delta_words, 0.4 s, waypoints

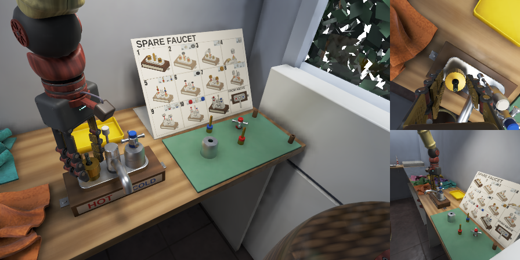R -199 388 351, 0 100 0, 41 0 91, 45. Camera 1350, 5 62 78, 100 -9 0

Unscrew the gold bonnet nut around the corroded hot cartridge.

R right 0 ccw 33 close 12
